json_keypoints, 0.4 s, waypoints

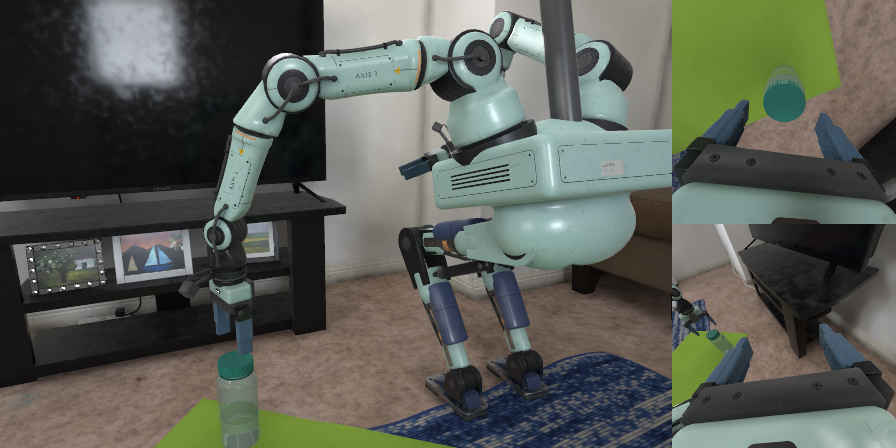R 339 45 523, 38 85 -38, 91 -41 0, 94. L 60 608 246, 0 0 -100, 96 27 0, 94. Camera -752 707 670, 90 -36 -23, -38 -93 -1
{"right": {"points": [293.2, -56.5, 568.2, 286.5, 68.3, 522.9, 390.6, 21.9, 523.0]}, "left": {"points": [60.1, 608.0, 365.6, 114.9, 623.4, 245.6, 5.4, 592.6, 245.5]}}

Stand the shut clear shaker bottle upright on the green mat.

{"right": {"points": [293.2, -56.5, 568.2, 286.5, 68.2, 522.9, 390.6, 21.8, 523.0]}, "left": {"points": [53.7, 588.5, 428.6, 108.4, 603.8, 308.5, -1.0, 572.8, 308.6]}}
